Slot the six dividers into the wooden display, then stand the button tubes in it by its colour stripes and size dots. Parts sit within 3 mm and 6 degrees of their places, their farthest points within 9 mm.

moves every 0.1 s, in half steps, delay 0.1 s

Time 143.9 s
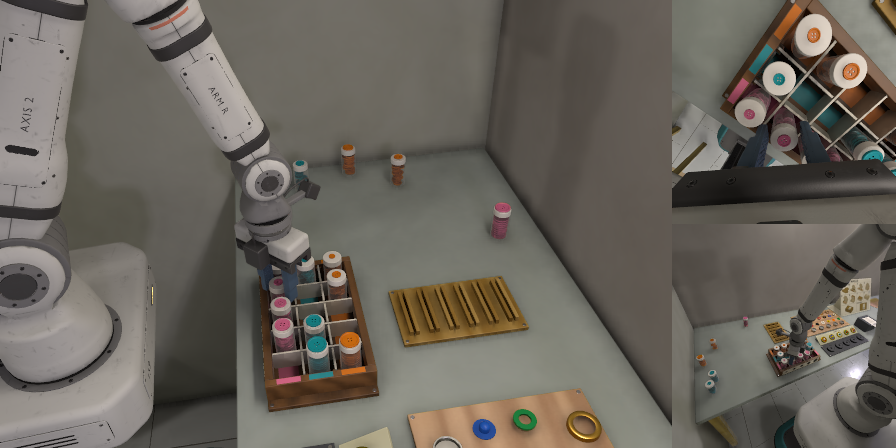C538 R470664420500600500580500440039e434521404

R500476500
R500450500
R507416503
R520402509500500500511
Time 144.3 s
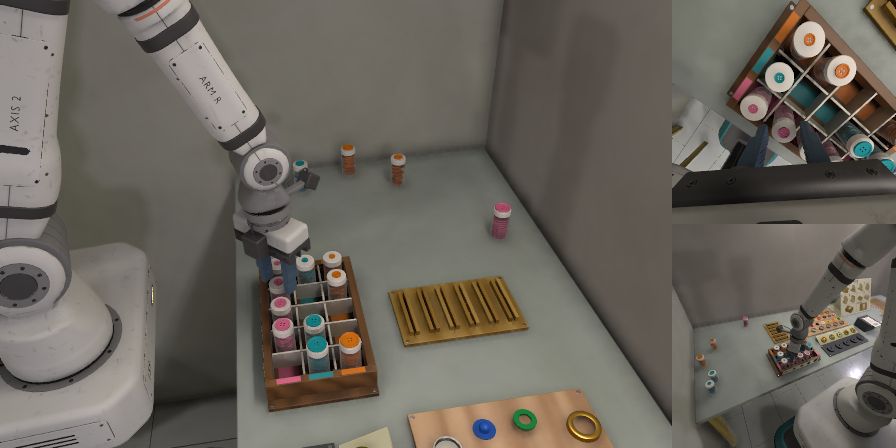C538 R470658420500600500580500440039e430519401

R550410521
R576434533
R597466544
R607488551
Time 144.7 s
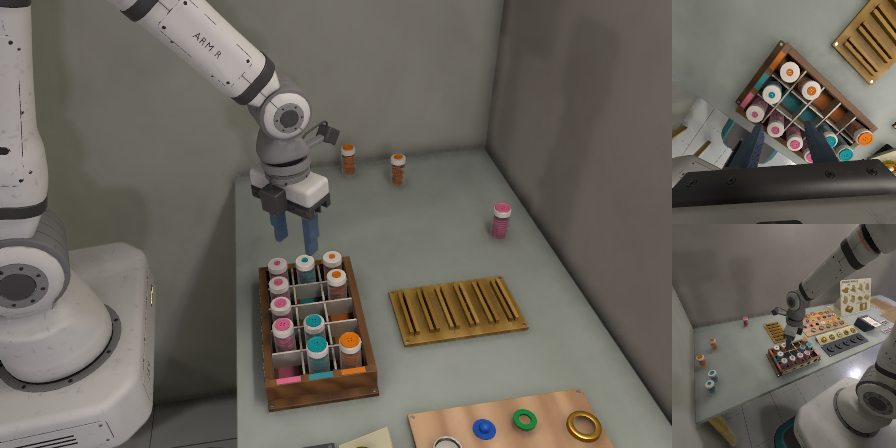C538 R484641426500600500580500440050e424516399

R610498551
R610500551
R610500551
R609500551
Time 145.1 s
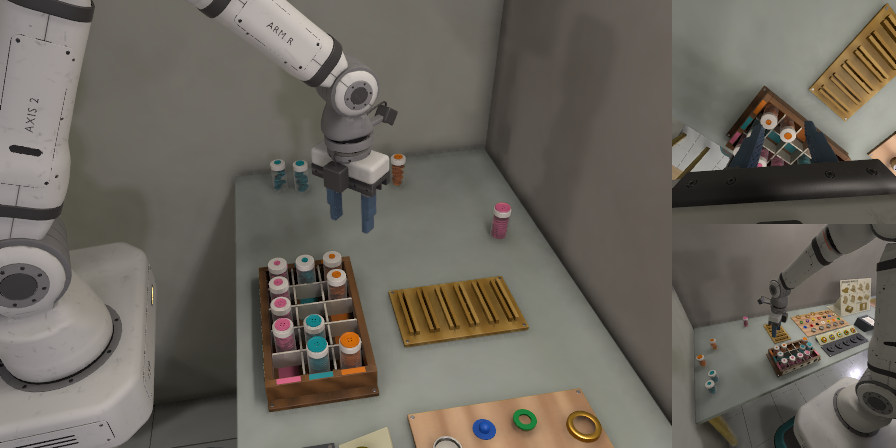C538 R506641436499600500580500440050e440524406

R610500551
R610500551
R610500551
R609500551
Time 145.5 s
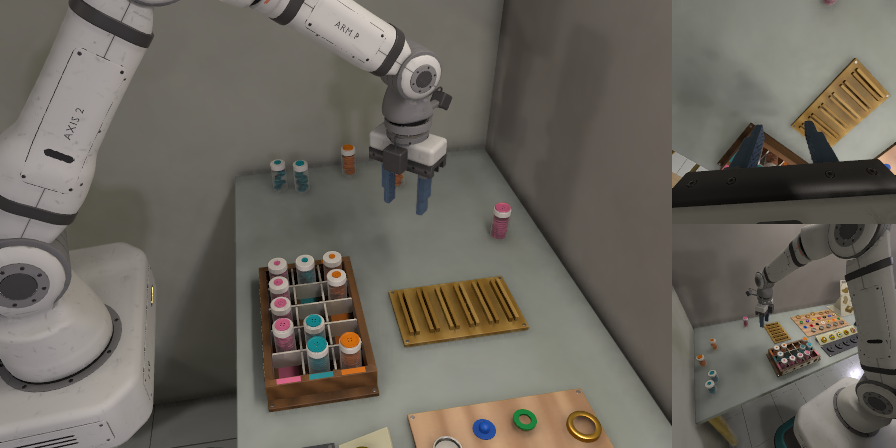C538 R525641445499600500580500440050e451532411

R609500551
R610500551
R610506551
R608514549
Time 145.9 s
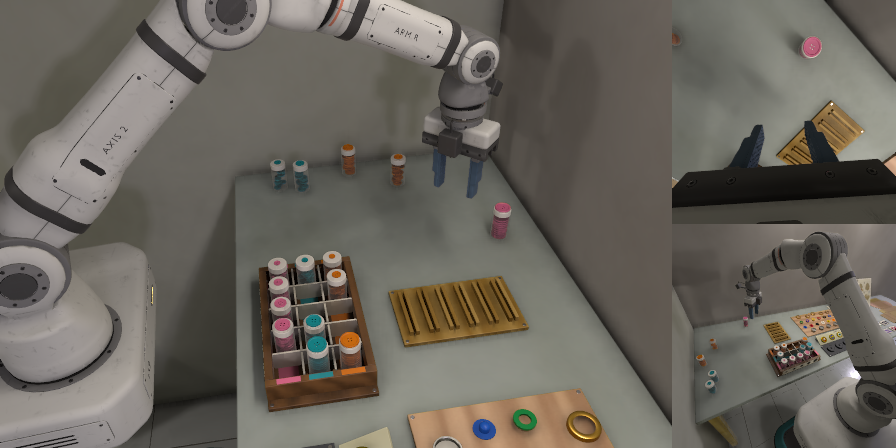C538 R547641456499600500580501440050e466547418

R597528544
R587538542
R565546531
R541550518
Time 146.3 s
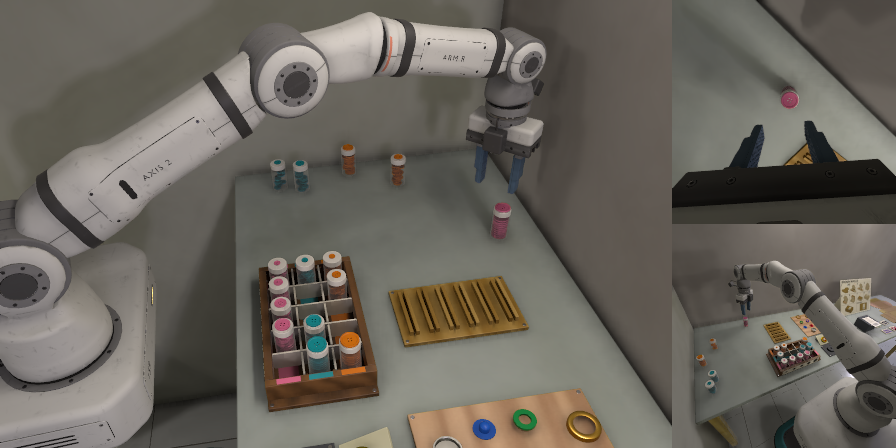C538 R567649465499600500580501440050e483579426

R519538507
R507518503
hold
hold
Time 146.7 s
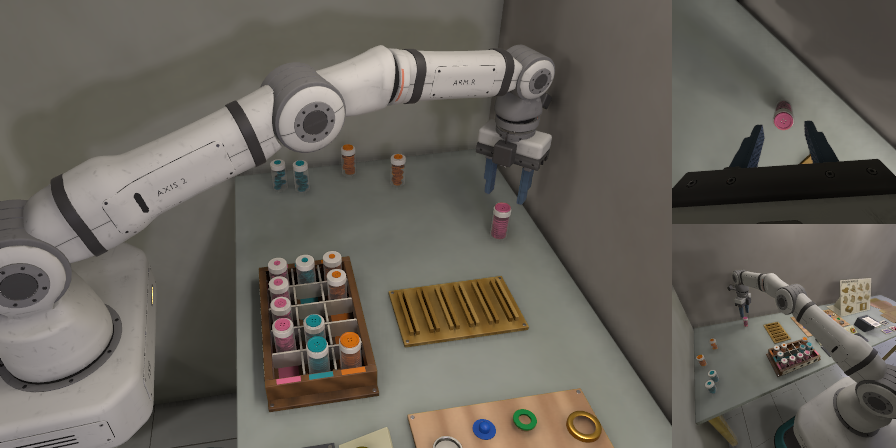C538 R569654466500600500580500440050e485586427

hold
R500520500
R500542500
R498556500
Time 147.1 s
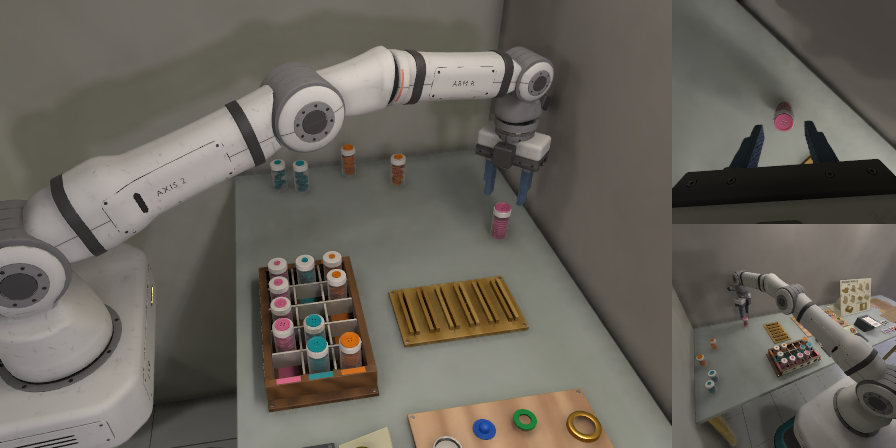C538 R569658466500600500580500440050e485587427

R498552500500500500476
R500534500
R500520500
hold
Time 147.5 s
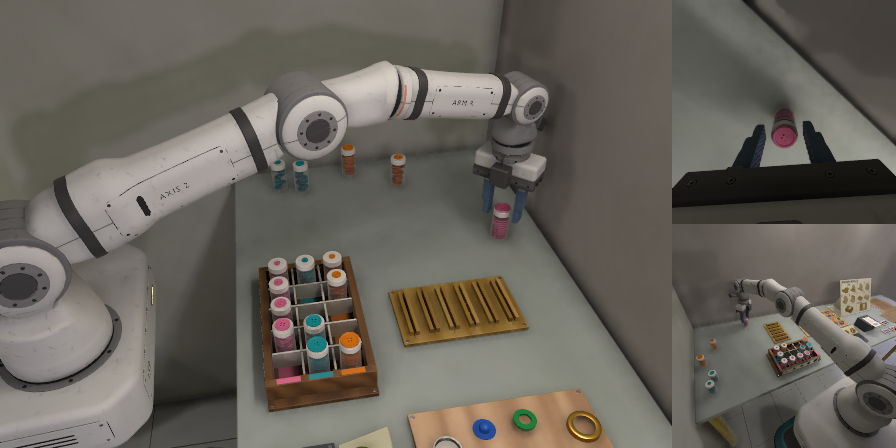C538 R569665466500600500580500440041e486589428

hold
hold
R500500500
R500500500500500500495
hold
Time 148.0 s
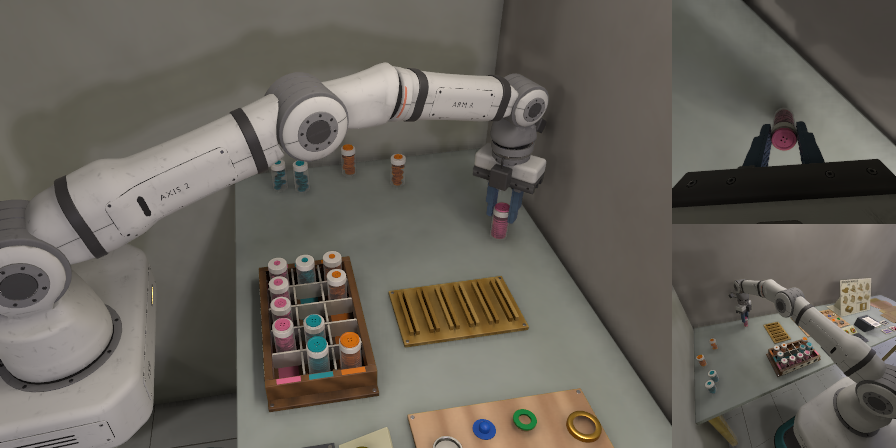C538 R569666466500600500580500440030e486590428

hold
R498476498
R495448497
R488412490
R479394481
